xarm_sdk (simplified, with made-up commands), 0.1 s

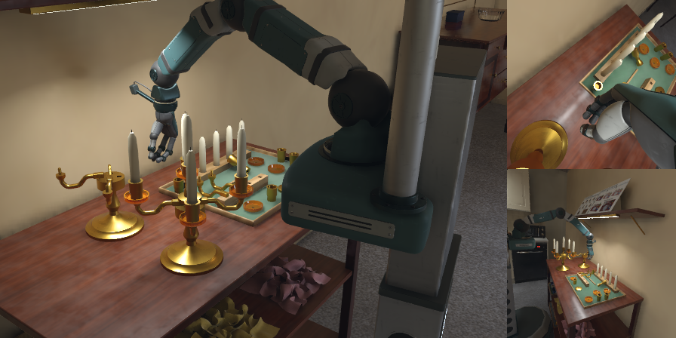R 665 -182 925, 13 58 -80, -10 -80 -59, 9, tips 15 36 124, 23 59 125, 6 60 124. Base. Camera -178 981 1503, 38 -83 -40, -90 -43 2
arm.set_servo_cartesian([665.0, -181.7, 925.1, -143.5, -2.6, -8.9])
arm.set_gripper_position(78)
arm.move_thumb(15.3, 35.7, 123.5)
arm.move_index(23.2, 58.7, 124.8)
arm.move_middle(6.0, 60.3, 124.4)
base.move(0.0, 0.0, 0.0)

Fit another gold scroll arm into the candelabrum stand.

arm.set_servo_cartesian([629.9, -232.1, 911.1, -143.3, -1.9, -14.4])
arm.set_gripper_position(117)
arm.move_thumb(15.2, 32.7, 124.8)
arm.move_index(23.7, 60.7, 125.2)
arm.move_middle(6.0, 60.4, 125.4)
